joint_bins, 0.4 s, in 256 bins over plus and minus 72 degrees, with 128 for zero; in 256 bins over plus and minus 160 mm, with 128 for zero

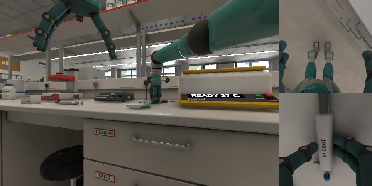R joints 119 53 -86 23 -81 80 7, 742 -408 22, 25 -5 -97, -95 18 -26, 23, tips 0 -21 145, 12 19 146, -12 19 146. L joints 142 36 -75 76 -66 103 -16, 482 -37 167, 0 0 -100, 0 -100 0, 126, tips 0 75 145, 12 -74 147, -12 -74 147. Torso joints 369. Camera 174 -40 64, 90 -44 0, -44 -90 0

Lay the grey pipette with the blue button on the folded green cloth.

131 130 128 132 127 130 130 15 128 128 128 128 127 128 128 126 128 128 128 128 128 128 128 128 255 128 128 128 128 128 128 128 128 128 128
